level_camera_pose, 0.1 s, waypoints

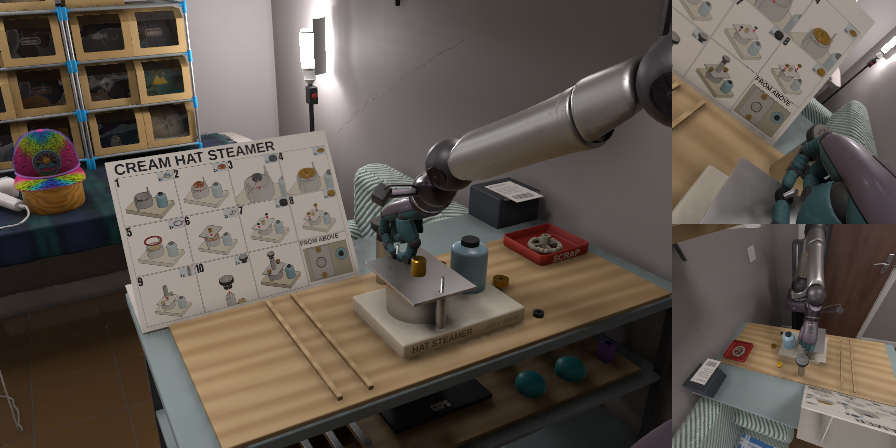R 95 487 958, -2 100 3, -43 -3 90, 5, tips 18 32 107, 18 60 108, 6 44 63, -10 43 56, -22 42 51. Base. Camera 586, -1 40 92, 100 2 0
R524622489498600503457497590005t500500500i500500500m500500500r500500500l500500500 B500500500

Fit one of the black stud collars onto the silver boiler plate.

R524622489499600503457496590009t500496500i500503500r501500500l501499501 B501500500
